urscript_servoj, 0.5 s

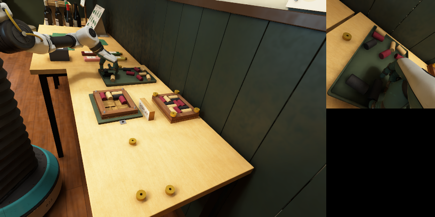R joints 2 21 82 -11 -63 61, 424 -457 29, 0 0 -100, 58 -81 0, 37, tips 15 11 124, 15 82 126, 6 44 74, -10 40 66, -21 39 60. Torso joints 442. Base. Camera -444 -896 430, 84 10 -53, 21 -97 15
servoj([0.0356, 0.3694, 1.4378, -0.1869, -1.1057, 1.0598])
rq_move(156)
set_thumb([0.015, 0.011, 0.124])
set_index([0.015, 0.082, 0.126])
set_middle([0.006, 0.044, 0.074])
set_ring([-0.010, 0.040, 0.066])
set_little([-0.021, 0.039, 0.060])
set_torso([0.442])
set_base([0.000, 0.000, 0.0000])

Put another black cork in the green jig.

rq_move(177)
set_thumb([0.015, 0.017, 0.124])
set_index([0.015, 0.075, 0.125])
set_ring([-0.010, 0.041, 0.065])
set_little([-0.021, 0.039, 0.059])
set_base([0.000, 0.000, 0.0002])
